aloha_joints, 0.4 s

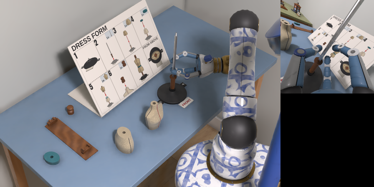R joints 74 49 -7 111 79 99 -71, 363 -311 135, 90 43 0, 43 -90 1, 32, tips 0 -24 147, 21 12 146, -20 12 146. Torso joints 469. Base. Camera 7 972 1288, 26 -67 -70, -93 -36 0
[1.297, 0.847, -0.115, 1.934, 1.370, 1.731, -1.245, 0.22, 0.000, -0.024, 0.147, 0.021, 0.012, 0.146, -0.020, 0.012, 0.146, 0.469, 0.000, 0.000, 0.000]

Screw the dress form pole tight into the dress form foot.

[1.334, 0.835, -0.140, 1.913, 1.326, 1.764, -1.242, 0.22, 0.000, -0.024, 0.147, 0.020, 0.011, 0.146, -0.020, 0.012, 0.146, 0.469, 0.000, 0.000, 0.000]
